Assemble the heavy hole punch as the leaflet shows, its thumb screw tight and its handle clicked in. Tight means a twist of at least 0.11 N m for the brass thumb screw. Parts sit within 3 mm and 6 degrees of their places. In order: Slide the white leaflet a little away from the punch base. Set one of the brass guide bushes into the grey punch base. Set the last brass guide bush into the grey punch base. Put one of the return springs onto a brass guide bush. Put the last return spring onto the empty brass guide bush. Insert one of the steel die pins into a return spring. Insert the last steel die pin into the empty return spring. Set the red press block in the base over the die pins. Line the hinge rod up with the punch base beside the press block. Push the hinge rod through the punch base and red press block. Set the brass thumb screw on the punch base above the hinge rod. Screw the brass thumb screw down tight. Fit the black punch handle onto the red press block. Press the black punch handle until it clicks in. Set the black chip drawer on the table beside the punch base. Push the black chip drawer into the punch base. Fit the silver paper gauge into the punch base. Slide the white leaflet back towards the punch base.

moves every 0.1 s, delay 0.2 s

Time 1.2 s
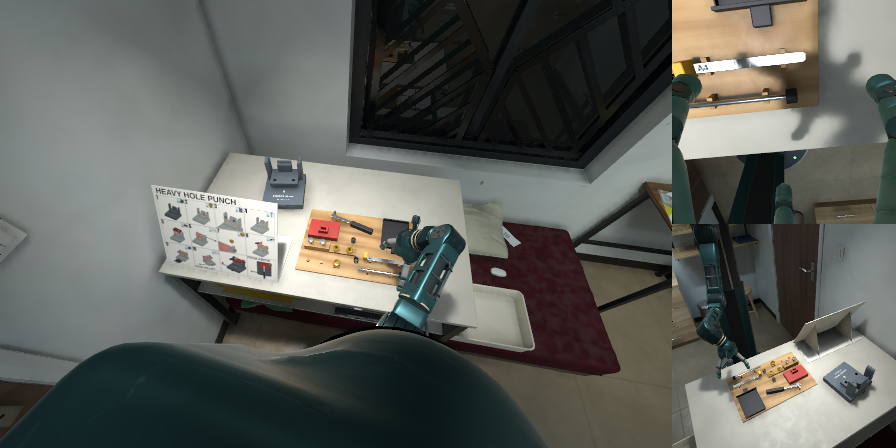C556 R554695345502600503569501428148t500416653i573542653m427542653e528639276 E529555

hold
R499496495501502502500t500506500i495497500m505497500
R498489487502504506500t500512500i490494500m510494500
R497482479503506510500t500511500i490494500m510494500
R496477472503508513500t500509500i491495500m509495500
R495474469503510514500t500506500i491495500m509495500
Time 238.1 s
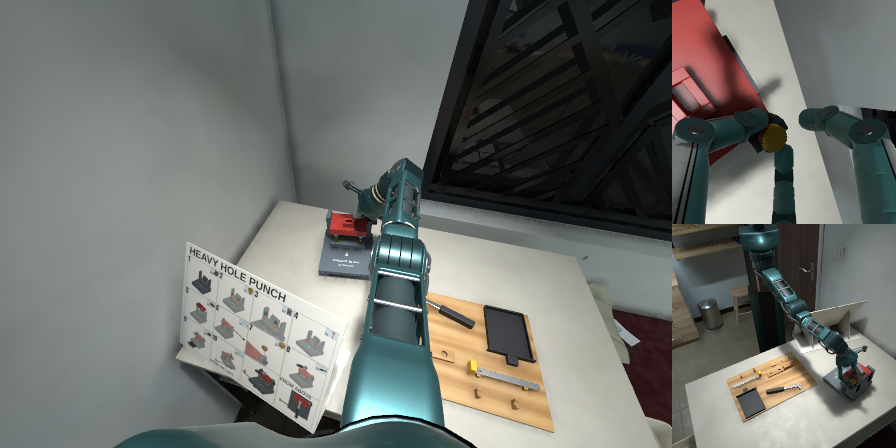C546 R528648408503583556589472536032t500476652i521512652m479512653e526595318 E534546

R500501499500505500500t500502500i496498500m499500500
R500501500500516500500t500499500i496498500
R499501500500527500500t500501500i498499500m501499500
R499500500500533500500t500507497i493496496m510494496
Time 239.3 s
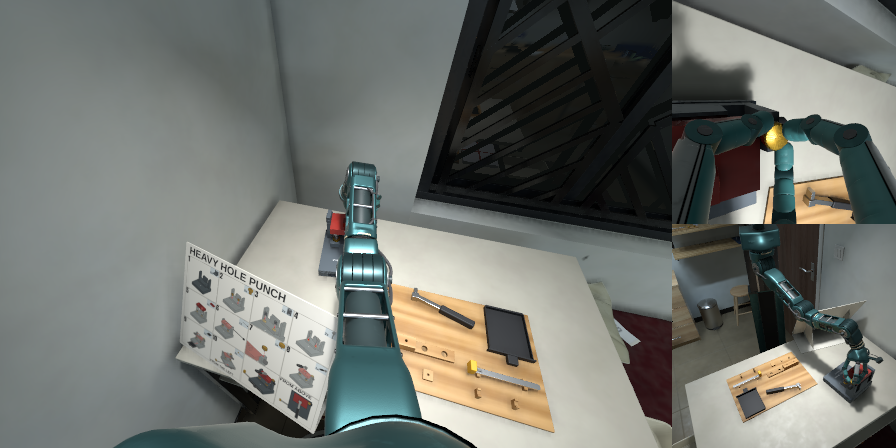C546 R529649407552583521571472436015t500480652i506504647m482511652e509602317 E534546

R499500500t500512495i497498498m512492494
R499500500500501500500t500513494i496498498m513492493
Rt500514494i496498498m514491492
Rt500515493i495497497m517490491
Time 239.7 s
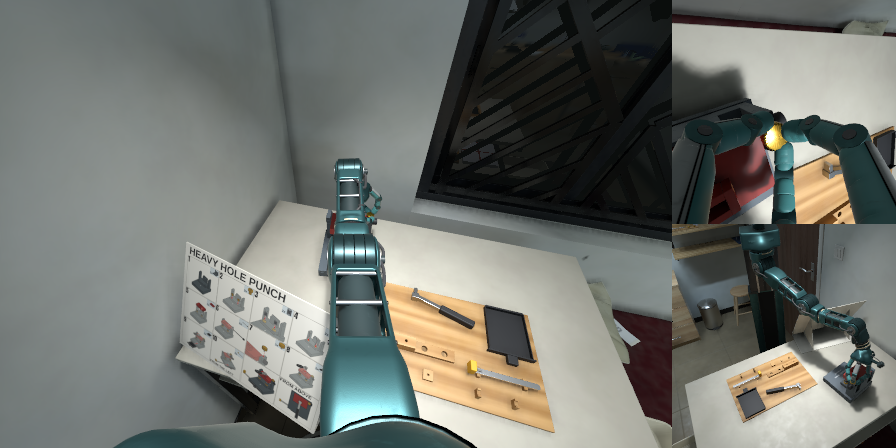C546 R529649406555583512558472424014t500481652i505503646m482510652e507596320 E534546

Rt500512495i497498498m513492493
R500500499t500504498i499500499m505497498
R501499500500499500500t500499500i501501500m499500500
R501499500500498500500t500498500i503501501m499501500
R501498500500495500500t500498500i503502501m498501500
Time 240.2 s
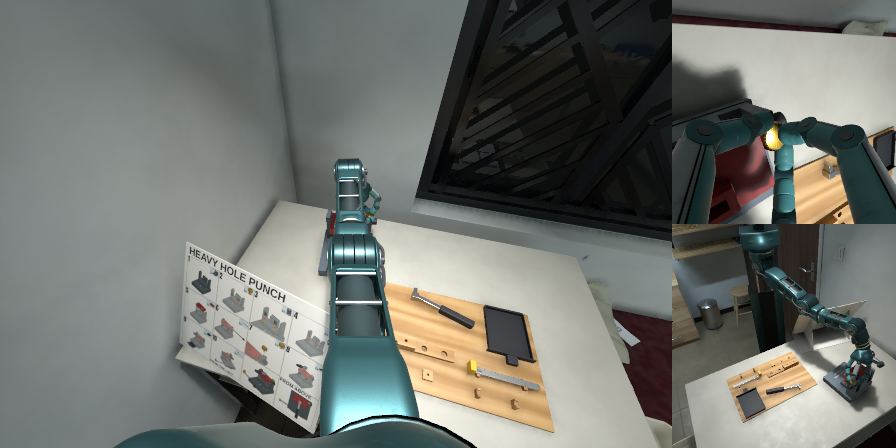C546 R529649406555583512559472424014t500480653i503502645m482511652e507597320 E534546

R501499500500483501500t500498500i503502501m498501500
R501499500500470500500t500497500i503502501m497502500
R502500499500462500500t500498500
R501500500499458500500i507504502m499501500
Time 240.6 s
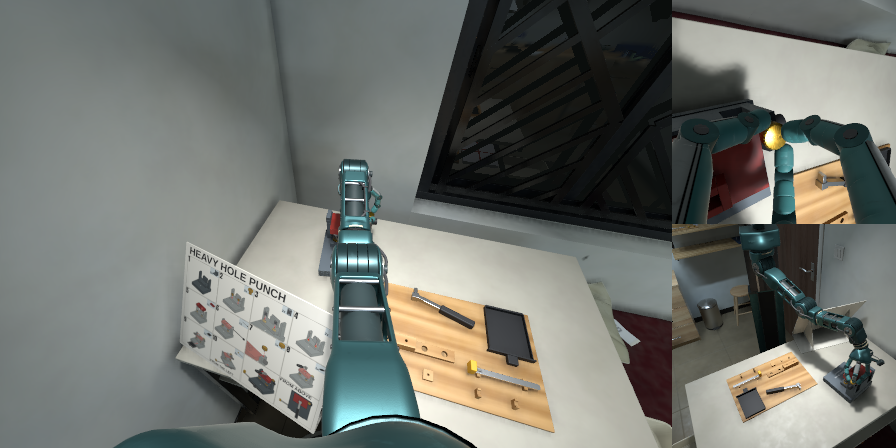C546 R529648407550583525575472440020t500477653i507504646m479512652e510604316 E534546

R501500500499457500500i510506504m501499500
R500500501500457501500i510506505
R500500500500458501500i508505504
R500500500500461500500i505503502
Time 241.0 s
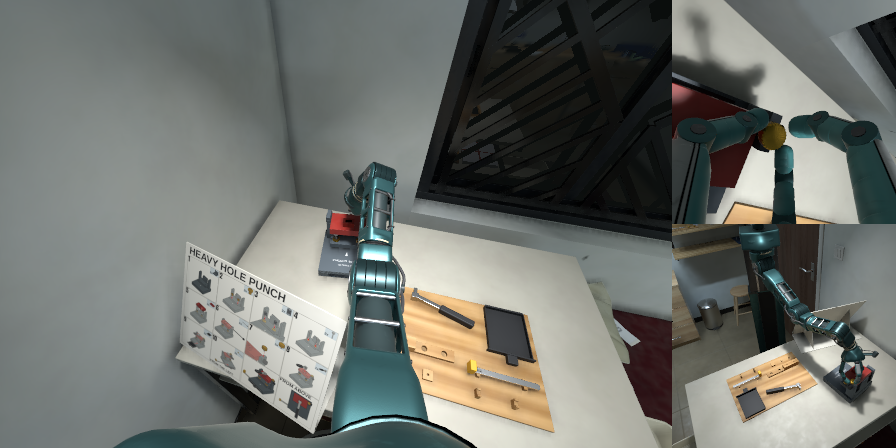C546 R528648408527583549596472495028t500476653i516509650m478513652e519607314 E534546

R500500500500469500500i503502501
R500500499499483501500
hold
hold
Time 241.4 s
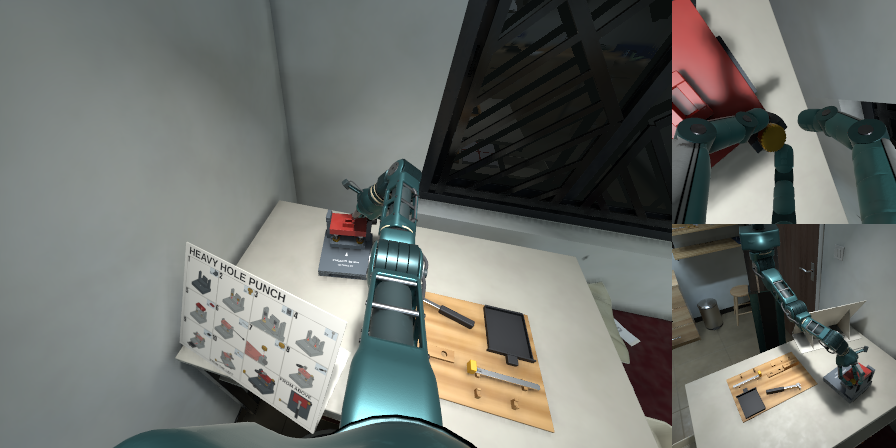C546 R527648408503583556589472536032t500476653i520512652m479512652e525596318 E534546

hold
R500500500500501500500t500505500i497498500m504498500
R500501499500502500500
R500501499500502500500t500505500i496498500m502499500
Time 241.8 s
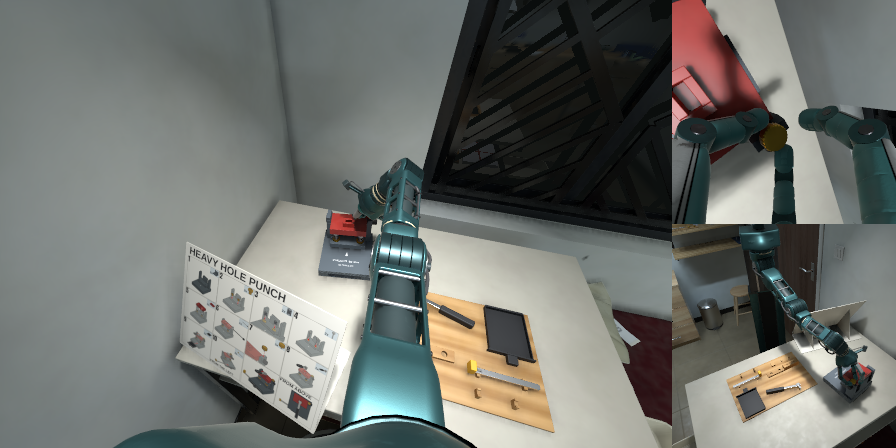C546 R528648408503583556589473536031t500476653i520512652m479512652e526595318 E534546

R500501500500504500500t500501500i496498501m499500500
R500501500500516499500
R499501500500528499500t500502499i499500500m502499499
R499501500500534500500t500509496i493496495m510494495
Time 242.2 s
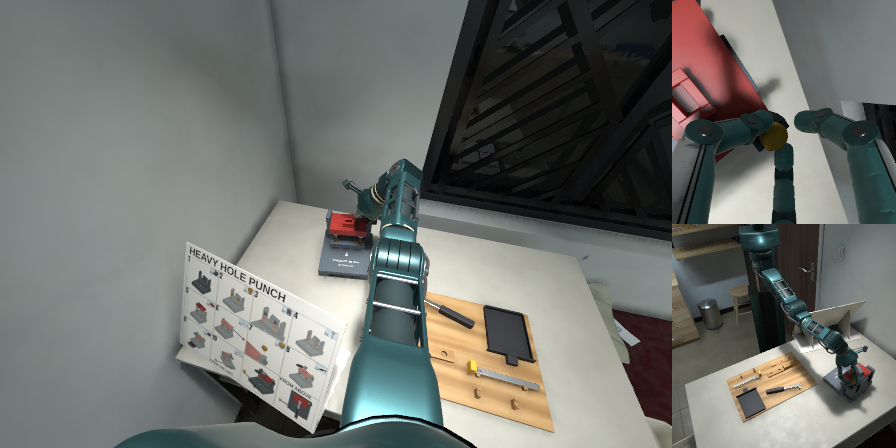C546 R528649408509583555592472526026t500479653i516509653m480512653e524600316 E534546

R500500500500535500500t500515494i486492491m518490491
R500500500501535500500t500511495i490494494m513492494
R500499500501535500500t500508497i498499499m510494496
R500499500500535500500
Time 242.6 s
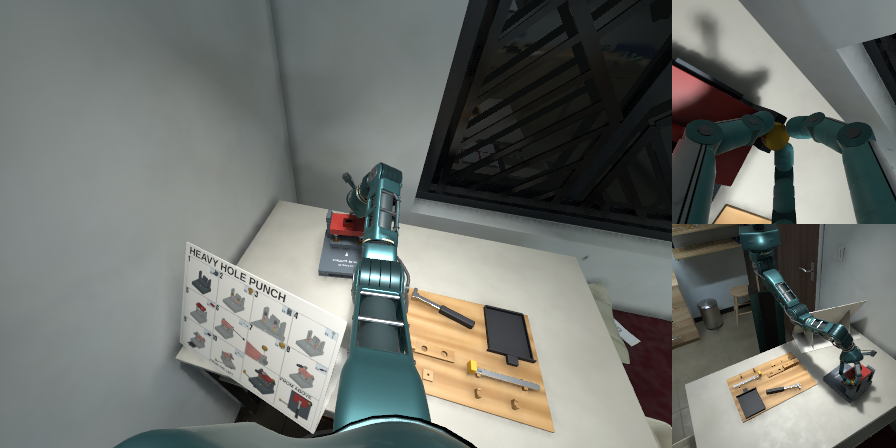C546 R528649407534583543594472479015t500481652i506503646m481511652e516608314 E534546

R500499500500535500500t500510496i499500500m513493494
R501500500501535499500t500512495i497498499m514492493
R501500500501532499500t500514494i495497497m516491492
R499500500500520500500t500516493i494497497m517490491
